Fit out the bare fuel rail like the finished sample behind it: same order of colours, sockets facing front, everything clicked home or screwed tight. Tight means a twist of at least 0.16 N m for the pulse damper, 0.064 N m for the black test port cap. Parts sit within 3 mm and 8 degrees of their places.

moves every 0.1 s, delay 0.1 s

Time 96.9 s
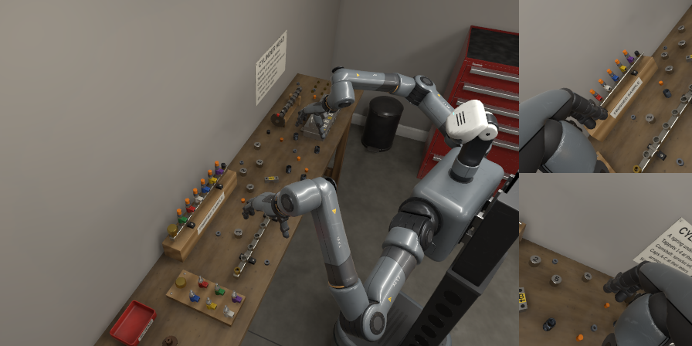C545 R548735546500600500430500572096t517487622i529606624m506607625r482607621e647704560 L504716418501600501570500428096t517513622i529394623m506393625r482393621e560735357

hold
R500497500 L500497500
R500490500e500491500 L500490500e500490500
R500482500e500482500 L500482500e500482500
R501478500e500478500 L501478500e500478500
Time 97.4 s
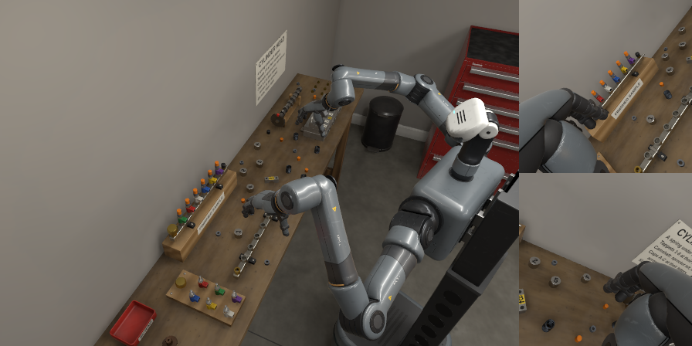C545 R548732546500600500430500572096t517487622i529606624m506607625r482607621e647702560 L504712418501600501570500428096t517513622i529394623m506393625r482393621e560733357

R501479500e500479500 L501479500e500479500
R500483500e500482501 L500483500e501483500
R500492500e500490500 L500491500e501491500
R500499500 L500499500
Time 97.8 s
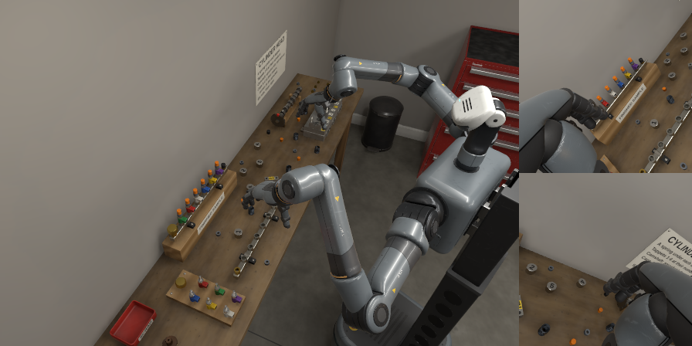C545 R548724546500600500430500572096t517487622i529606623m506607625r482607621e647692560 L504704418500600501570500428096t517513622i529394623m506393625r482393621e560724357

hold
hold
hold
hold
B503500506
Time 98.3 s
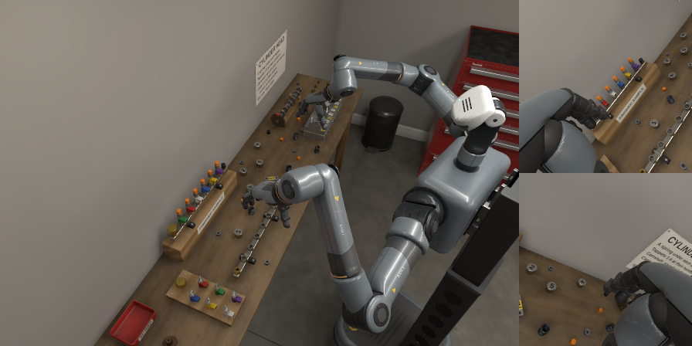C545 R548724546500600500430500572096t517487622i529606623m506607625r482607621e647692560 L504704418501600501570500428096t517513622i529394623m506393625r482393621e560724357

B508500520
L499500500 B514500537
R497501499 B520501553
L497501498 B525501563
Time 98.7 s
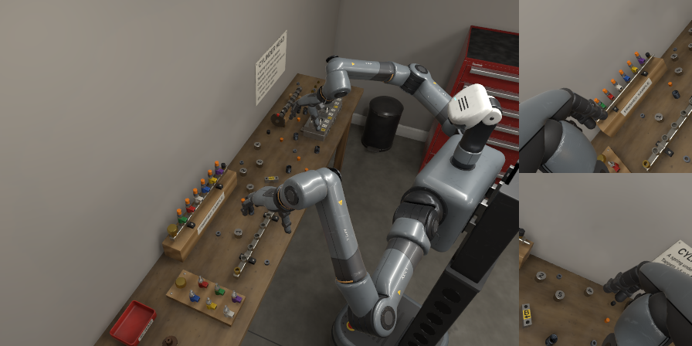C545 R538724542499600500426500567096t517487622i529606623m506607625r482607621e639692562 L504704410500600501574500433096t517513622i529394623m506393625r482393621e562724354

L498501498 B527502569
B528502569
B527502568
B525502560
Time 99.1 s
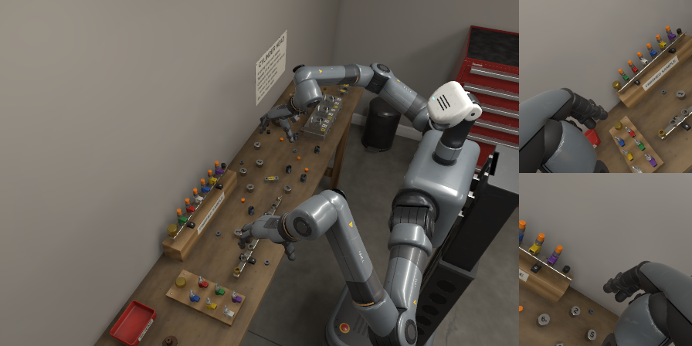C545 R508724520500600500412500548096t517487622i529606623m506607625r482607621e598692563 L504704385500600501588500452096t517513622i529394623m506393625r482393621e576724343

R500500500 B521501551
B515501536
R502499501 B509501521
L503498502
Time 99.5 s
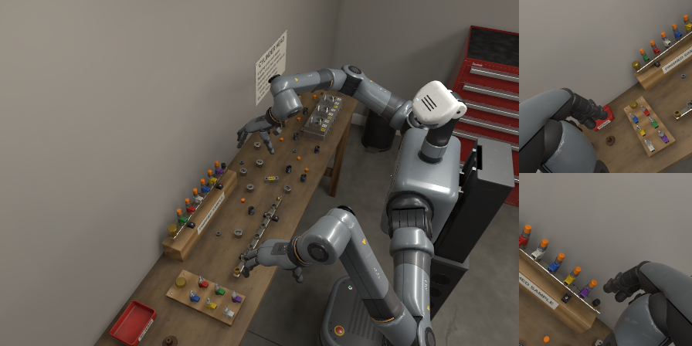C545 R494725507500600500407500537096t517487622i529606623m506607625r482607621e581692560 L506705372500600501593500463096t517513622i529394623m506393625r482393621e582724340

R503498502 L502498503
L501499502
R500500501
hold
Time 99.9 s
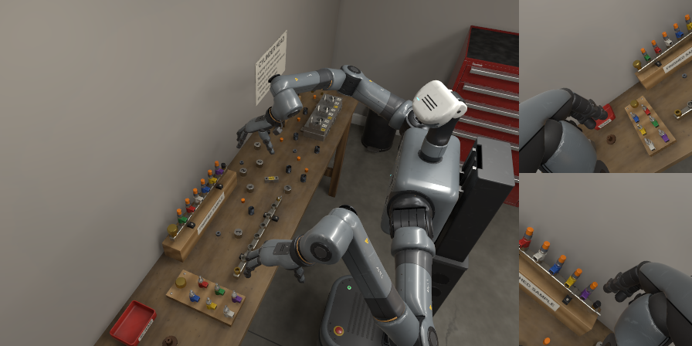C545 R495724507500600500407500537096t517487622i529606623m506607625r482607621e579692560 L507704373500600501593500463096t517513622i529394623m506393625r482393621e583724339

hold
hold
hold
hold
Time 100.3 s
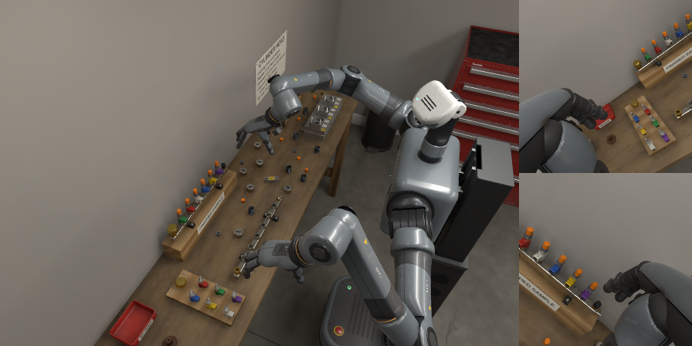C545 R494724507500600500407500537096t517487622i529606623m506607625r482607621e579692561 L507704372500600501593500463096t517513622i529394623m506393625r482393621e583724339

hold
B500500500
Rr500495501
Rr502473499
Rr505441478
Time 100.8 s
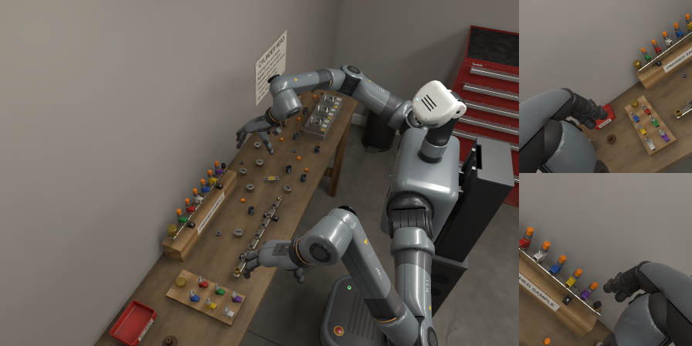C545 R494724507500600500407500537096t517487622i529606623m506607625r482603622e579692561 L507704372500600501593500463096t517513622i529394623m506393625r482393621e583724339

Rr504443453
Rr502468450
hold
Rr500498492
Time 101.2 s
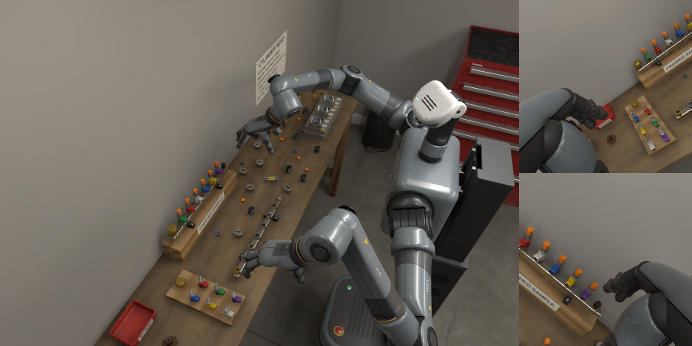C545 R494724507500600500407500537096t517487622i529606623m506607625r487540578e579692561 L507704372500600501593500463096t517513622i529394623m506393625r482393621e583724339

Rr500500497
R501500505t500504501i500496501m500496500
R502500517501501500500t500510502i499491501m500490500
R503503529t500510501i499489501m500488500
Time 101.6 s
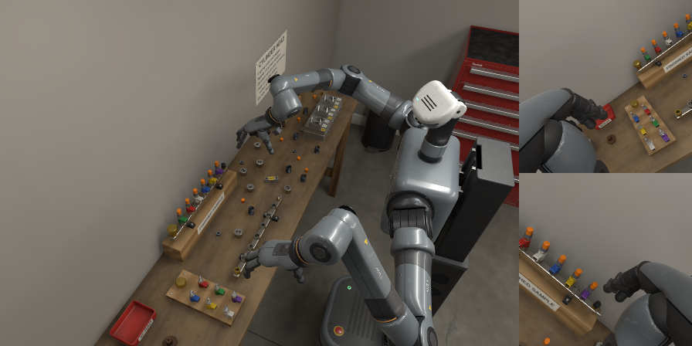C545 R494724509500600500407500537096t517490623i529603624m506604625r487540567e581692562 L507704372500600501593500463096t517513622i529394623m506393625r482393621e583724339

R504510536501502499500t500512500i499488500m500488500
R504517538501502499500t500512500i499489500m500488500
R504520538502502499500t500512500i499489500m500488500
R504520537502502499500t500514500i499489500m500488500
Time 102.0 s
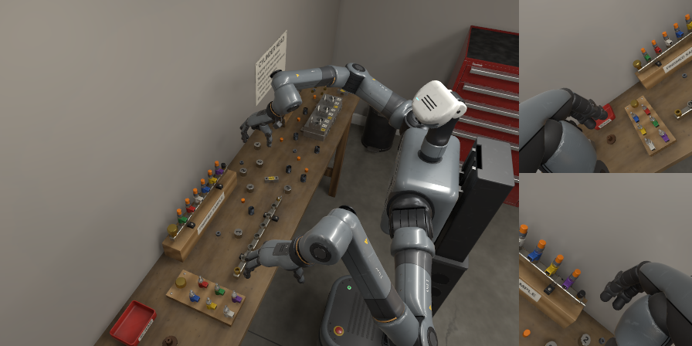C545 R496729524501600502408500540066t517505624i527587625m506588625r487540567e588695570 L507704373500600501593500463096t517513622i529394623m506393625r482393621e583724339

R504519537502503500500t500513500i499489500m500488500
R504520537502503500500t500511500i499488500m500488500
R504520537502502499500t500509500i499495500m500495500
R504519538502502499500t500502500i499494500m500495500
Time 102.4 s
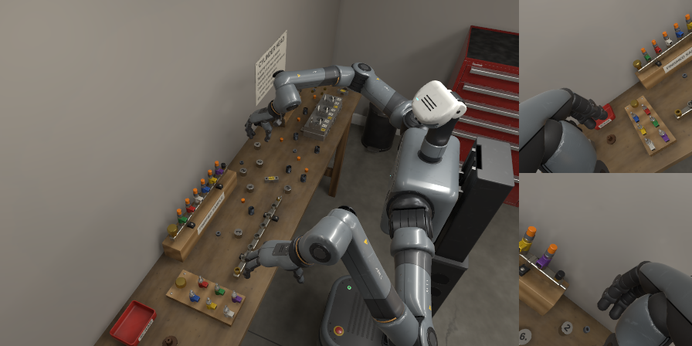C545 R499738540502600505410499543036t517520624i526573625m506573625r487540567e596699576 L507704372500600501593500463096t517513622i529394623m506393625r482393621e583724339

R503519538502502500500t500502500i500497500
R504520538502503500500t500505499i500495499m500496499r500500499
R504520537502503499500t499500500i500499500m500499500
R504519537502502499500t500504499i500498499m500497499
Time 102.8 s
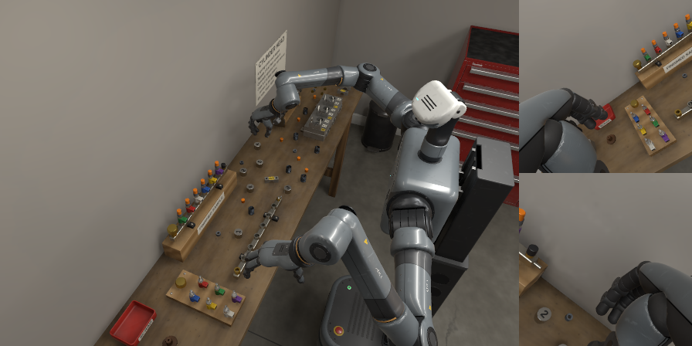C545 R500746555503600507411499546029t517524623i526569625m506569624r487540567e601701579 L507704372500600501593500463096t517513622i529394623m506393625r482393621e583724339

R504520537502502500500t500500501i500501500m500500501
R504520537502502500500r500500501
R504520538502503500500t500499500m500501500
R503520537502503500500
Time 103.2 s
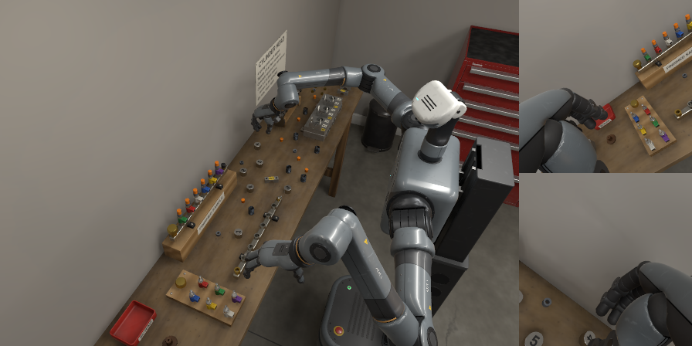C545 R502754571504599510413499549027t517525624i525568624m506569625r487540566e607704582 L507704372500600501593500463096t517513622i529394623m506393625r482393621e583724339

R503519537502502499500
R504519537502502499500
R504520538502502500500
R504520538502502500500
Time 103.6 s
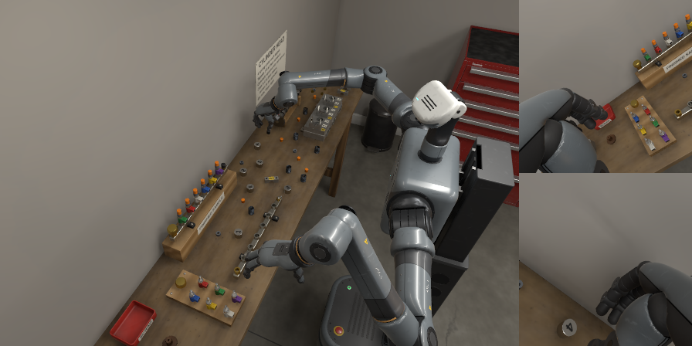C545 R505764589506599513415498552027t517525623i526569624m506569624r487540567e611707584 L507704372500600501593500463096t517513622i529394623m506393625r482393621e583724339

R504520537502503500500
R503520537502503500500
R503520537502502500500
R504518536502502500500
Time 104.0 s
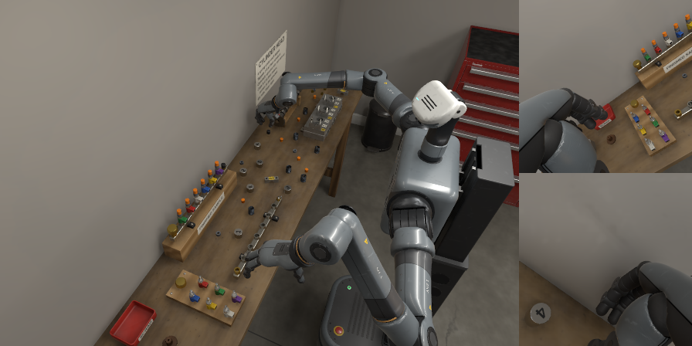C545 R507772604507599515417497555027t517525623i526569624m506569624r487540567e611710584 L507704372500600501593500463096t517513622i529394623m506393625r482393621e583724339

R504517533502502500500
R502513525
R501507513501501500500
hold
